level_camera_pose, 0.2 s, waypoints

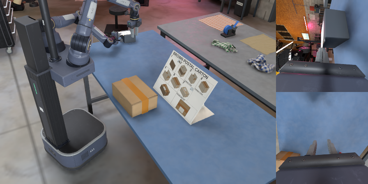R -20 840 1801, 0 100 0, 67 0 75, 36. L -162 1005 2162, 36 8 93, -3 100 -8, 1. Base. Camera 1083, 0 61 79, 100 -1 0
R495710700500600500567500575036 L460751790536508593497600492001 B500500500

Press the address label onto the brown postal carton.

L458751790536509593497600492004
